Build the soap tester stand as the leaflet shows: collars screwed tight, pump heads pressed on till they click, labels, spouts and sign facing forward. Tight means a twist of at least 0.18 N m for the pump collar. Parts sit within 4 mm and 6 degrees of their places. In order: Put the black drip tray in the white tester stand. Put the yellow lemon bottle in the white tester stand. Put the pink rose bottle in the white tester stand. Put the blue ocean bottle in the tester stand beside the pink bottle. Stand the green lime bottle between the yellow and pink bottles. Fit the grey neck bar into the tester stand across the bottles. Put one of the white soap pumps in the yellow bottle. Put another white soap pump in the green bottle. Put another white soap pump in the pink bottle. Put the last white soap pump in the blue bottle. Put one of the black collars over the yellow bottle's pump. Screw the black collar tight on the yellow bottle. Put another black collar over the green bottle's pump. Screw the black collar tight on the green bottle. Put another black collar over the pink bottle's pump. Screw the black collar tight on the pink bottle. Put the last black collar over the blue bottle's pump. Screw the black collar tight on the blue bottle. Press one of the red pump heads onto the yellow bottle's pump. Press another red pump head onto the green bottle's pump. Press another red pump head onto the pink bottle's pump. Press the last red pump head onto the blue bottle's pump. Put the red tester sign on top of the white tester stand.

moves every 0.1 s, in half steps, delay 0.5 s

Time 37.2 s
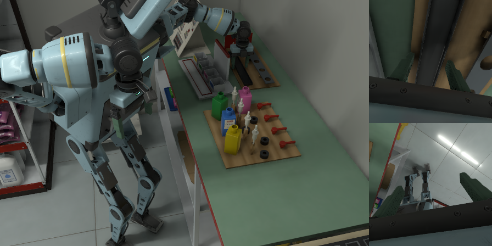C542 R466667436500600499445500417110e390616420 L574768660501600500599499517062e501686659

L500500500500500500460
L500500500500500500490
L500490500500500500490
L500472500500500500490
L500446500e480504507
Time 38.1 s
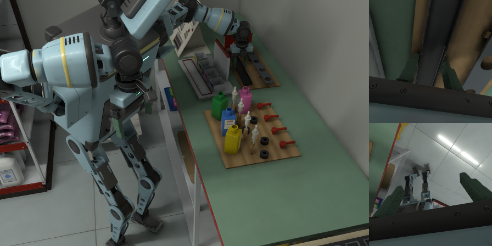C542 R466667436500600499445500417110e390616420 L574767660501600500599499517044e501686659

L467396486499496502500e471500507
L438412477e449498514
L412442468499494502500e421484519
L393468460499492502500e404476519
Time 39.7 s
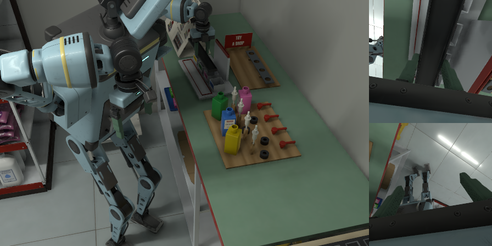C542 R466667436500600499445500417110e390616420 L520738640501600500596499529044e445683662

hold
L499506502e504494502
L497514503503500499500e508486501
L497526503e516480504
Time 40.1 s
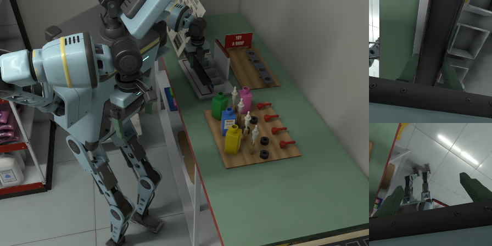C542 R466667436500600499445500417110e390616420 L516753639500600500595500530044e445676662

L499536502e528480505
L499542502e534478507
L499540502e536480506
L500528500e531484504
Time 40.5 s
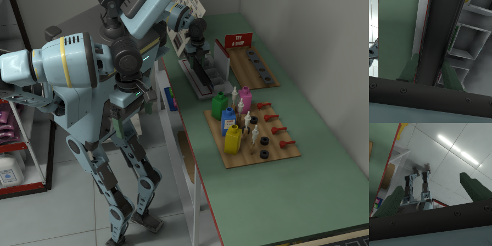C542 R466667436500600499445500417110e390616420 L516754639501600500595499530044e446675663

L500518500e521490502
L500508500e511498500
Le502498501
hold
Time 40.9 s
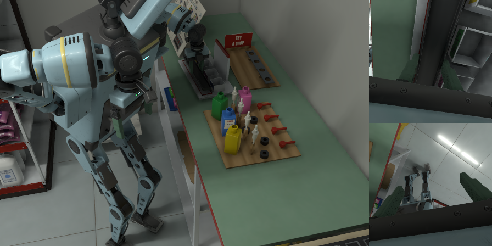C542 R466667436500600499445500417110e390616420 L516762639501600501596499530044e451671664

hold
L500500500500500500523
hold
hold
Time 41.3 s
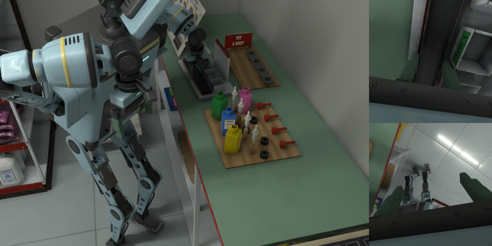C542 R466667436500600499445500417110e390616420 L516766639501600501596499529044e456668665

hold
L500496500
L500480500e503476497
L501460498e504456495
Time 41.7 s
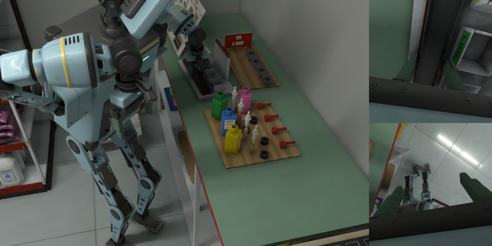C542 R466667436500600499445500417110e390616420 L516766639501600500596499529058e456668665

L506430492500504500500e491452490
L514406482500510500500e483456489
L528394458500522500500e501466492
L545392432499536502500e532480500
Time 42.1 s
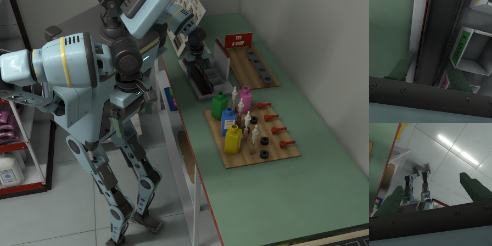C542 R466667436500600499445500417110e390616420 L516765639501600500596499529067e456668665

L557404409499550502500e570496507
L561424393499558502500e602510510
L560454386499562502500e630522506
L556482385500562500500e645534495
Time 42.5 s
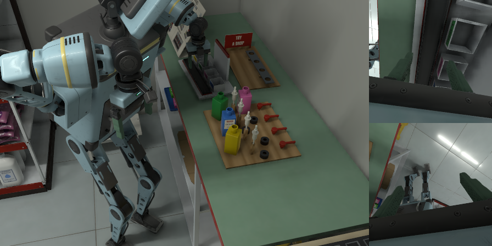C542 R466667436500600499445500417110e391616420 L518748636501600501597499524067e454658663

L553496383500560500500e650544482
L548500384499560502500e648552466
L544500382499560502500
L538500382500560500500
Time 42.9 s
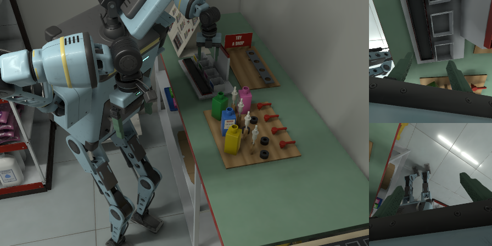C542 R466667436500600499445500417110e390616420 L529729616501600501599500486067e467656664

L533500379498562499500
L531502379498560499500
L524502378500560500500e603548391
L521500377500560500500e590538386
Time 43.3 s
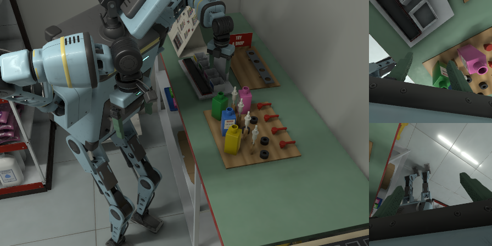C542 R466668436500600499445500417110e391616420 L540728590500600501582500443067e500666660

L517500375500560500500e577530382
L512502377500560500500
L508502376498560499500
L504508376497558501500
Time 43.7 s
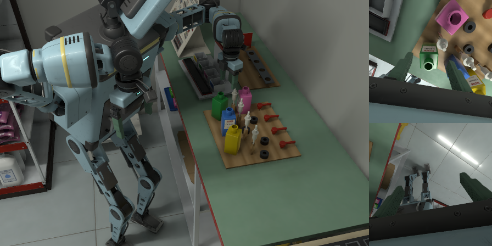C542 R466667436500600499445500417110e390616420 L547728564500600500548500412067e528679642

L499512383500554500500
L498518395500550500500
L496516425498536499500
L497512455498520499500
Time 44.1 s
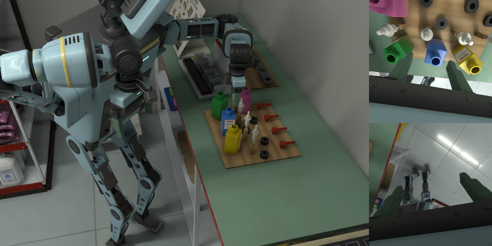C542 R466667436500600499445500417110e390616420 L550728536500600501503501400067e545686616

L499506480498510499500
hold
hold
hold
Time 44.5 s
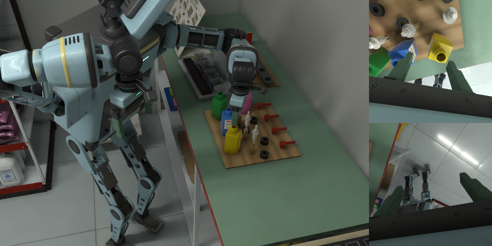C542 R466667436500600499445500417110e390616420 L550731512500600501464501407067e551690590

hold
L495508502498498499500
L490520502
L492536503498500499500e498510510
L497550501
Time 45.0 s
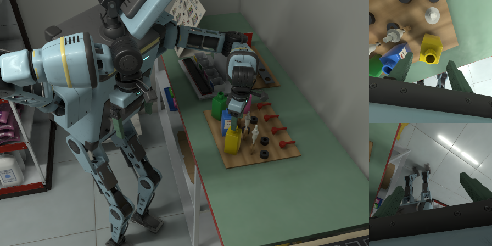C542 R466667436500600499445500417110e390616420 L549732508500600500458500409067e551691584

L500556500
L500554500
L500540500
L500524500
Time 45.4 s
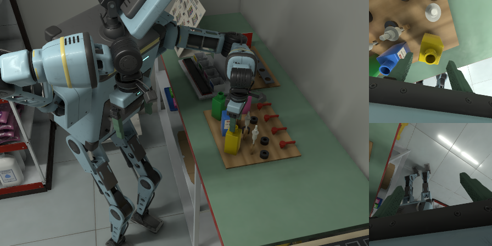C542 R466667436500600499445500417110e390616420 L548735508501600499459499409067e551692585

L500510500
hold
hold
L500500500500500500460
